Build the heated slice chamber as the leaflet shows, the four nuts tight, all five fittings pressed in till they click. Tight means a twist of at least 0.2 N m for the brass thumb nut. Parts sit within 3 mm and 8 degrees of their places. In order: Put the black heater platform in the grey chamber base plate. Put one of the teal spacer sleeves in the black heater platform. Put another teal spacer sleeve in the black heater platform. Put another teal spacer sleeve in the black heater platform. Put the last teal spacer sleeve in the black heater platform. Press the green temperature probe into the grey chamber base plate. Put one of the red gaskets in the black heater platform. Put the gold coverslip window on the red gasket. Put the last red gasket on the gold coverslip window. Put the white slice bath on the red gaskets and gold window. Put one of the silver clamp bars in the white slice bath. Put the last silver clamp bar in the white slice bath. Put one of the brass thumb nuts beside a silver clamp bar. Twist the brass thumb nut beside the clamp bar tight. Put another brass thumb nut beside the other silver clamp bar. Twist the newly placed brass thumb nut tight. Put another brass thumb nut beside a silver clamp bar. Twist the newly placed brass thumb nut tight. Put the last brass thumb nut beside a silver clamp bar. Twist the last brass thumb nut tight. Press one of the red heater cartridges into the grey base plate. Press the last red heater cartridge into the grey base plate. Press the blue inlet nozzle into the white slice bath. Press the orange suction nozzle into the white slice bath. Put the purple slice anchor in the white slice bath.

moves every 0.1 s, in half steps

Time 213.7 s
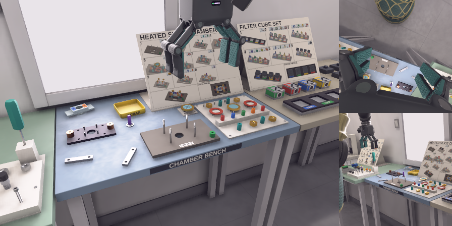C529 R514542364500600500411500454112e604406347

hold
B501500504
B502500514
B504500528
R497500498 B506500541
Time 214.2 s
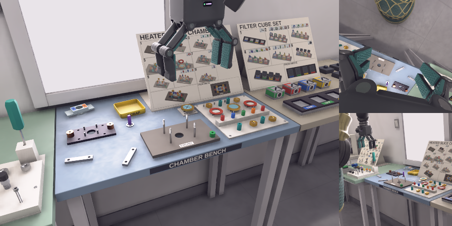C529 R508542360500600500414500449112e600406348

B508500553
B509501562
R498500499 B510501570
B511501573
R498500499 B511501575
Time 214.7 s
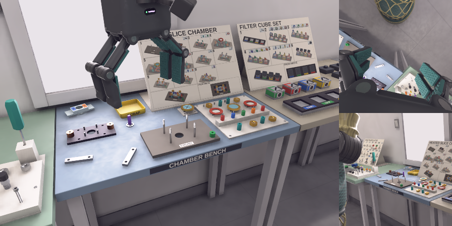C529 R485542336500600500429500430112e579406348

B511501574
B511501571
B510501564
B508501554
B506500543
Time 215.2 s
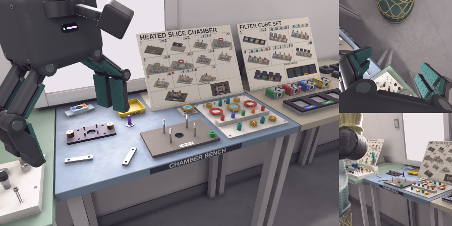C529 R469542310500600500447500415112e557406343

B505500531
R502500501 B503500517
R502500504
hold
R502498501
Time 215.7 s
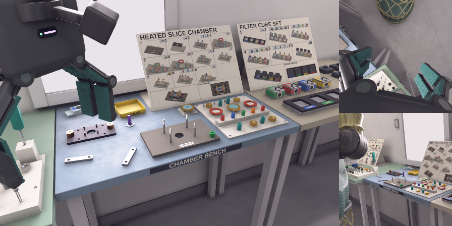C529 R467542305500600500451500413112e552406341

hold
hold
hold
hold
R495506516500496500500
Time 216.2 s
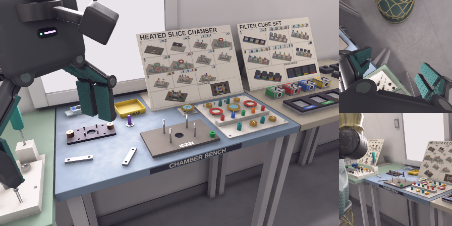C529 R467542306500600500451500413112e552406341

R489514537500492500500
R485522554500486500500
R482526565500484500482
R477530578500482500500
R474534591500482500500
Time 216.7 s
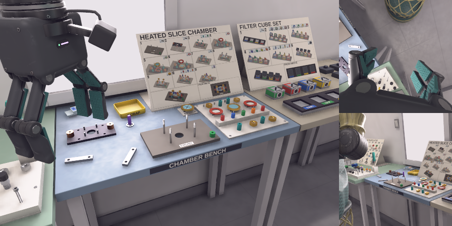C529 R462549323500600499464500407093e547410353

R473538599500482500500
R473536599502482501500e477534574
R472536597502482501500
R472536597502484501500
R472538597502482501500
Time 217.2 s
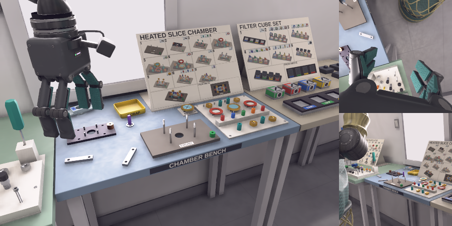C529 R454559349500600499480499402094e541420374

R472536597502482501500
R475536597502482501500
R472536597502482501500
R472536597502482501500e488550567
R470538596500482500500e490554568
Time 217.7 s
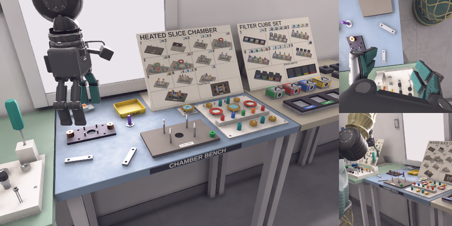C529 R446569376500600499497499400094e537432392

R472538597500484500500e490554564
R472538597502484501500e493554558
R473536596502482501500e492554555
R473536596502482501500e494556553
R472536597502482501500e493558551
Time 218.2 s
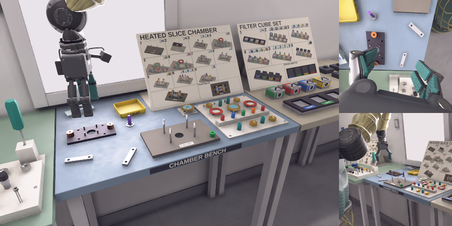C529 R438579402500600499514499401094e535447409

R471538595502482501500e493560548
R474536584502482501500e492556539
R480536568502482501500e492552532
R486536547502482501500
R491534528502484501500
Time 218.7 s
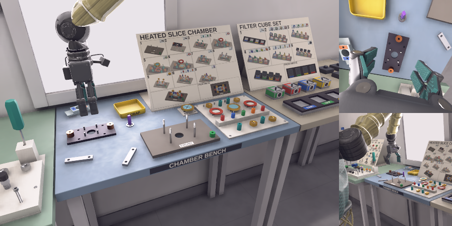C529 R433590421500600499531499405094e533463419

R496528512502490501500
R498518503
R500512497
R500506497
hold
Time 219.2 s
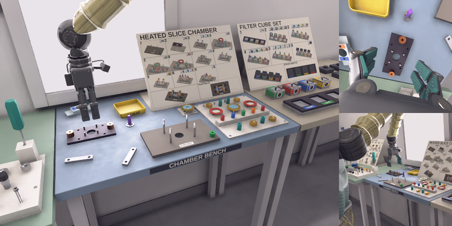C529 R433594422500600500533500406094e531466420

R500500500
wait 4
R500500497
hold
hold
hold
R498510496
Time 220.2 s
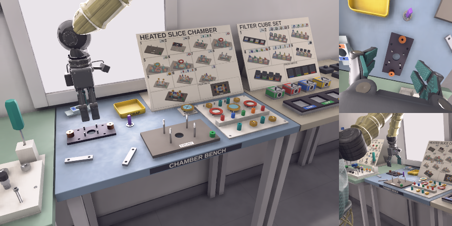C529 R432594422500600500533500406094e531466420

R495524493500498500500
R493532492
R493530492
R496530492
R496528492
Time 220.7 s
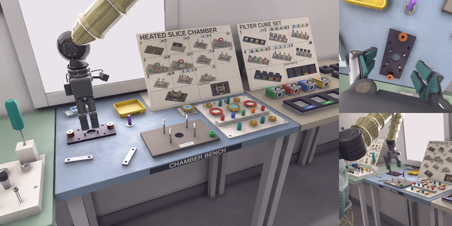C529 R431601420500600500534500406094e527471419

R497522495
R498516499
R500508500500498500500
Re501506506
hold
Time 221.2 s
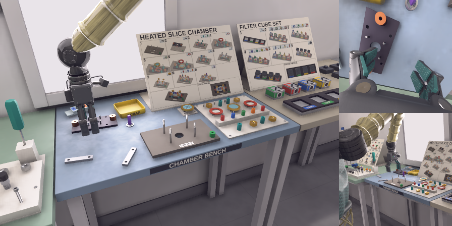C529 R431605419500600500535500406094e526473419

hold
R499496514500502500500
R498492529500504500500
R498492534500504500500
R498492534502506501500
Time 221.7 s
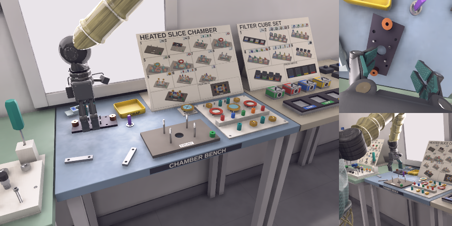C529 R430604424500600500533500406094e527474421

R496492535502506501500
R497492533500504500500
R498500534500504500500
R500506533
R500510520500502500500
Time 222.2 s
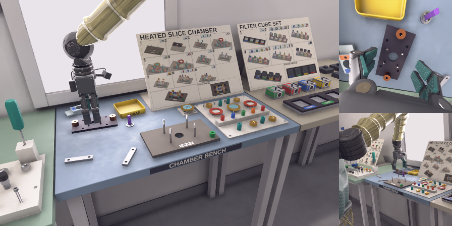C529 R430604434500600500529500404094e528476423

R499510507
R500508500
R498502499
hold
hold
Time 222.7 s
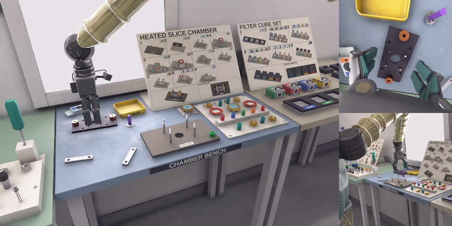C529 R429605435500600500528500404094e527478424

R500516500e498512503
R500530500e493520502
R500532500501502498500e495522503
R500522500e494514501
hold
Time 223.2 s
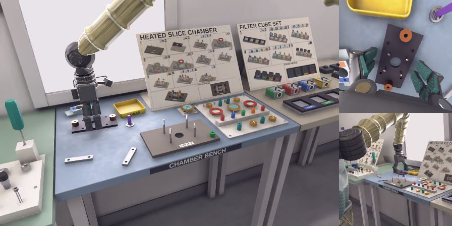C529 R429611435500600500527500404094e526482424

hold
hold
R500500500500500500460
R500500500500500500460
R500500500500500500460
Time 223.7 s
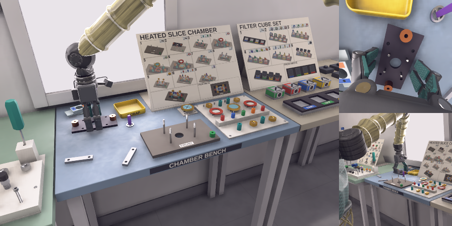C529 R429611435500600500528500404090e526482424

R500500497500500500460
R500500497500500500490
R500500500500500500490
R500500500500500500490
hold
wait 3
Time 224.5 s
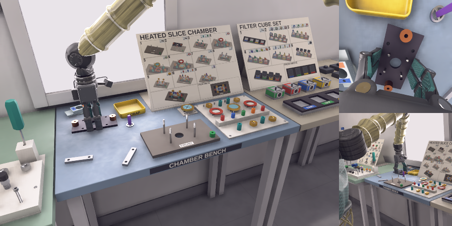C529 R429611435500600500528500404076e526482424

R501478498
R504456498
R516436492502498501500
R535434484500496500500
R557446479
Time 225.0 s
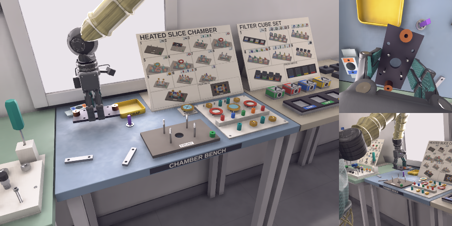C529 R435599433499600501529501404076e531472424

R577464474498498499500e560442514
R588478472e563446514
R590482469498496499500e559448509
R590484467e556448506
R590484467e556452503
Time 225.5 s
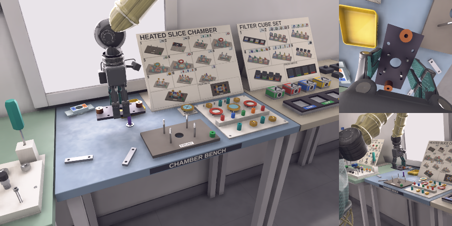C529 R455594426499600500531501405076e547457426

R590484469501498498500e557454502
R590484469500496497500e556456501
R590484469498496499500e555456498
R592486468e555458495
R590486467501498498500e555460492
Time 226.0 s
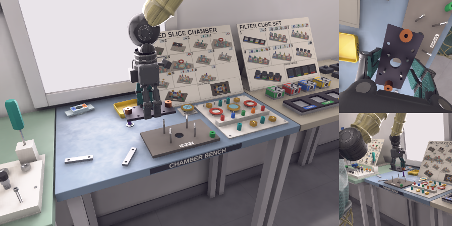C529 R482590417499600500533501406076e562444426

R589484468500496497500e553462491
R585488470e549466493
R577496474498498499500e542472492
R559510480501498498500e521484493
R537518486501496498500e501496496
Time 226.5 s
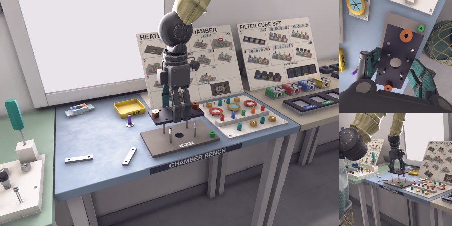C529 R502590411499600501536501407076e573436424

R516520492
R505518497
R502512501
R500506500
hold
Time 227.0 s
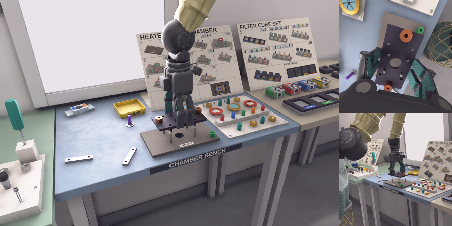C529 R503594410500600500537500407076e571437423

hold
hold
R500500500
R500504503
R500508503
R500510500
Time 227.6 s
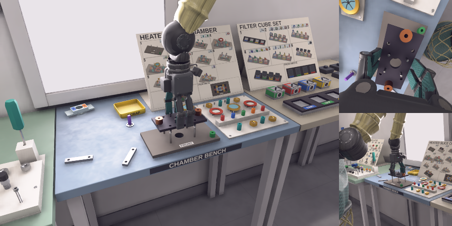C529 R503595411500600500537500407076e570438424

R500510500
R500510500
hold
hold
hold
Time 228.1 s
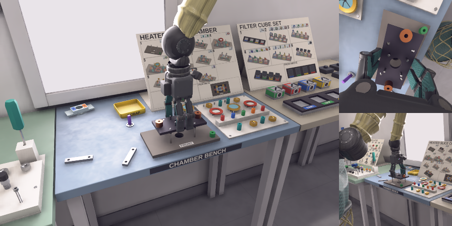C529 R503598411500600500537500407076e568439424

R500518497
R500540497
R500546500e460524499
R500538500e469520501
R500524500e477514500
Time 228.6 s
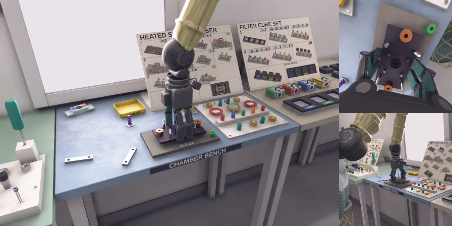C529 R503606411500600500537500407076e560443424

R500514500500500500512e486508499
R498504499e494502498
Re498500499
hold
hold
hold
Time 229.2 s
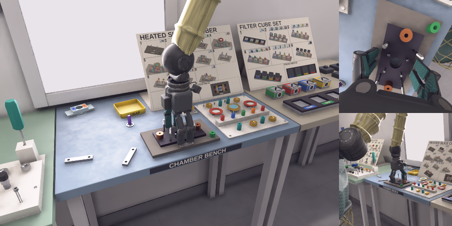C529 R503608411500600500537500407088e558444423

R500476500
R501450498e544474502
R506428499e564466502
R514424501500500500460e574464503
R541444507500500500460e577468502
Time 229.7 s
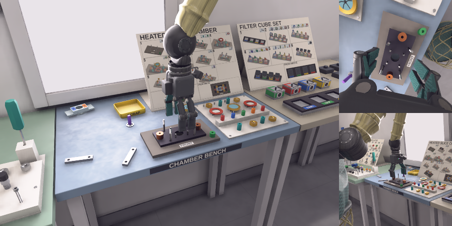C529 R504595411500600500537501407082e571437424

R568470510501500498460e576476504
R584490513501500498465e570482504
R587498515498500499500e566484504
R586502514e562486503
R587502512e563488501
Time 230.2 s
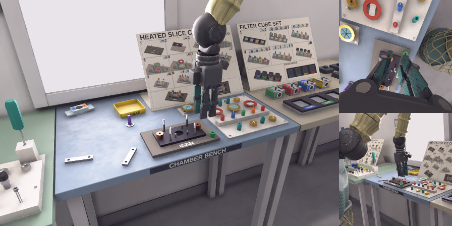C529 R525591415500600500537500407025e590432425

R587502512e562488498
R589502514e561488497
R584506513e555490495
R575512511e544494496
R558520510
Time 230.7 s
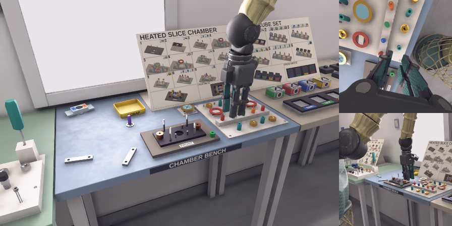C529 R548593418500600500537500407026e606430424

R537526508
R518526504
R504518498
R501510498
R500506500
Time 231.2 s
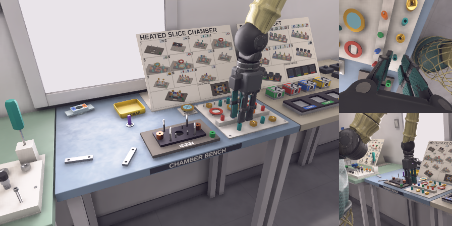C529 R553598419500600500537500407025e602431425

hold
hold
hold
R498516499500500503500e483510509
R497532500e463518514
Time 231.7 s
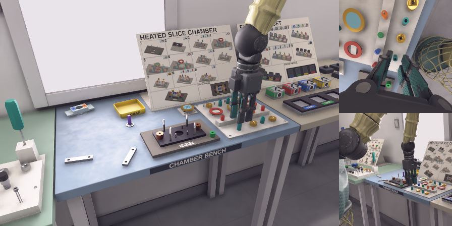C529 R553600419499600500537500407026e600432426

R499532502
R500522500
hold
hold
hold
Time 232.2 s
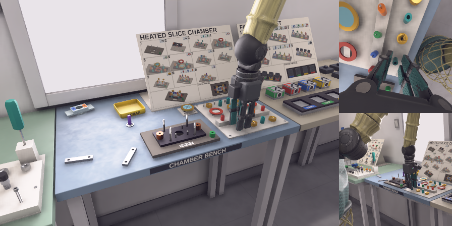C529 R553605419499600500537500407025e594434428

R499500502500500500474
hold
hold
hold
hold
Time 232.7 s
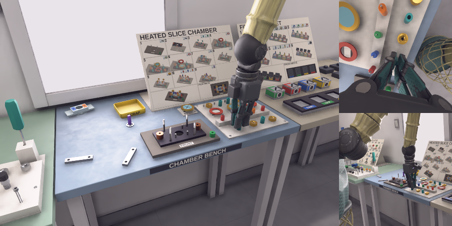C529 R553605420499600500537500407007e594434428

hold
hold
hold
R498478499
R492458497
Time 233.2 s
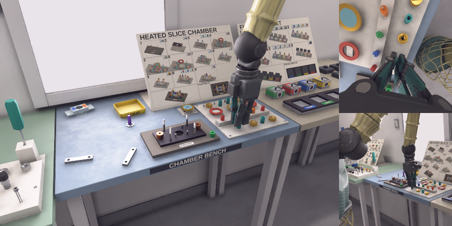C529 R552602420499600500537500407007e596433427

R471452488
R448456479e511488489
R426466475e487496494
R417474473e468502498
R413476472
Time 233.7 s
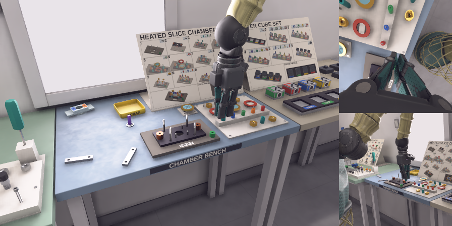C529 R535592414500600501537501407007e596430424

R414478470
R414478470
R414478470e455506495
R413478472e457508497
R414480473e454508494
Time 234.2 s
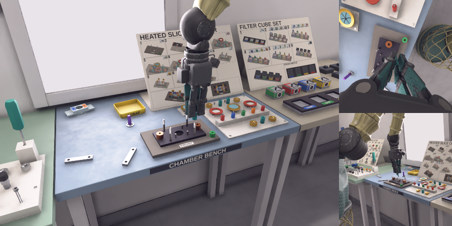C529 R512586406500600500537501407007e582430421

R418482471e453508491
R424488473
R442504480
R461518487
R482522494
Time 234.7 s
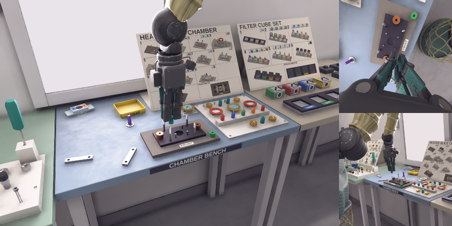C529 R497587401500600500537500407006e569433418

R494518498
R500512500
hold
R501502498
R501502498
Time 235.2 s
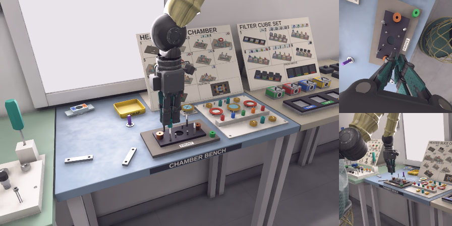C529 R496589400499600500537500407006e566434418

hold
hold
hold
R500502500
R501504498498500499500
R501508498
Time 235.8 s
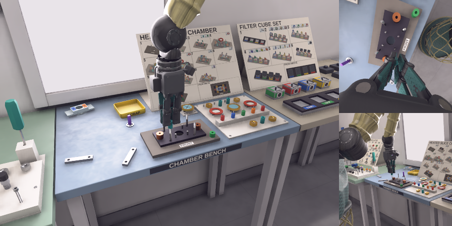C529 R497590400500600499537500407006e565435419

R500510500
R500512500
R500510500
R500506500
hold
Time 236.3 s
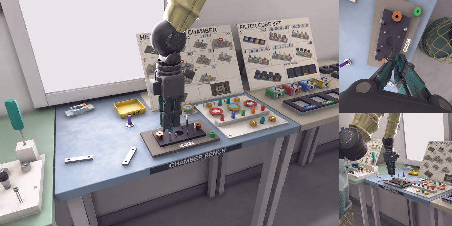C529 R497593401500600499537500407006e563436419

hold
R500518497
R500538497e467516497
R500540500e466518498
R500530500500500500500e474516500
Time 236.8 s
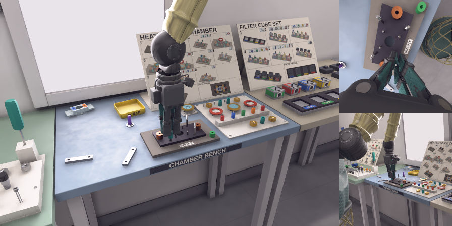C529 R497600401500600499537499407007e558439418

R500518500e483510499
R498510499502500501512e490506497
R500504500e494502498
hold
hold
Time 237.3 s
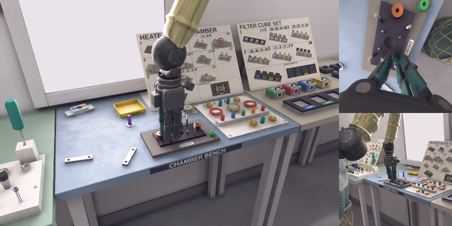C529 R497602401499600500537500407019e556440418

hold
hold
R501476498
R501450498
R506430505
R515426517498500499507e580476515
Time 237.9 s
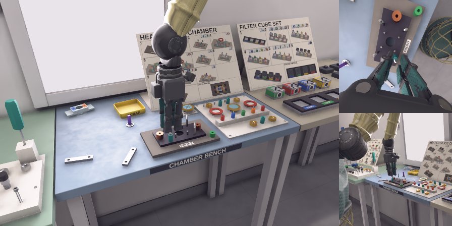C529 R497593401499600500537500407019e564435418

R533450542e587490528
R552482566e584504538
R561502578e580514540
R561508578e576516537
R562508577e574518533
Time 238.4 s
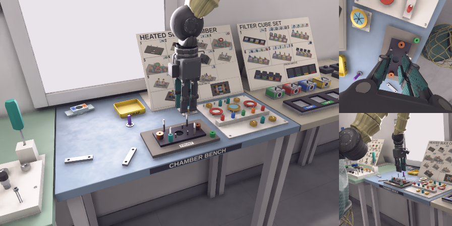C529 R508587416499600499537499407026e586436428

R562508577e573518530
R563510578e573520527
R562510579e573520524
R561508578e572522521
R562508577e570522517
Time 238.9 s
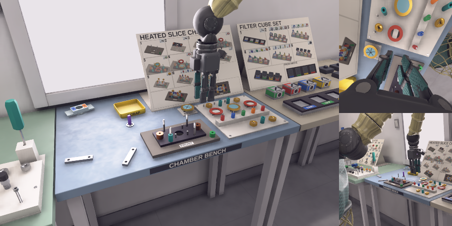C529 R527589439499600499537499407026e608442436

R561508578e569524516
R562510577e564524515
R557512573e554524512
R550516562e543522511
R535522546e523520510
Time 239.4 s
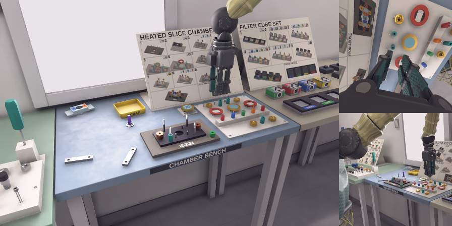C529 R542593459499600499537499407026e625449440

R522528527e504518511
R509526515e493514509
R502520504e489508507
R500510500e488502503
R498504499e493500502
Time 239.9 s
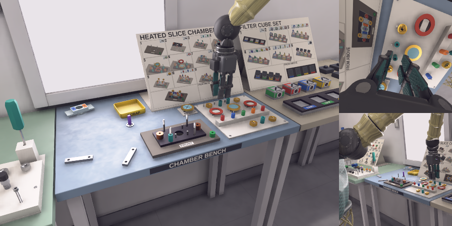C529 R545598463500600499537499407026e625453442

R498502499e497502500
Re499502502
hold
hold
hold
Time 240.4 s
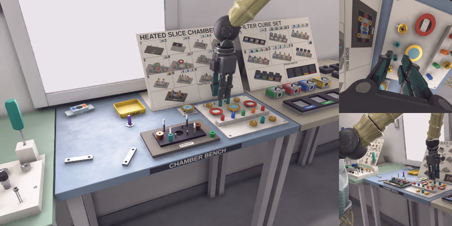C529 R545599463500600500537500407026e625453443

hold
R500514500
R497528500503500500500
R497528500e483512509
R498518499e494512508
